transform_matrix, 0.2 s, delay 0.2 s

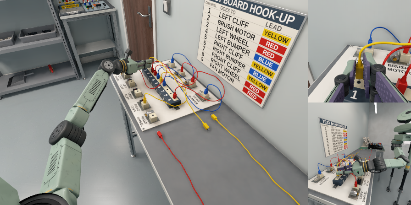R 874 540 86, 97 -1 -24, -1 -100 1, 12. Base. Camera 337 -190 593, 46 59 -66, 77 -64 -4
matrix: 0.243 -0.011 0.970 0.874 0.008 -1.000 -0.014 0.540 0.970 0.011 -0.243 0.086; gripper: 0.012
base: 0.000 0.000 0.000

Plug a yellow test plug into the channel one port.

matrix: 0.244 -0.008 0.970 0.878 0.007 -1.000 -0.011 0.540 0.970 0.010 -0.244 0.085; gripper: 0.000
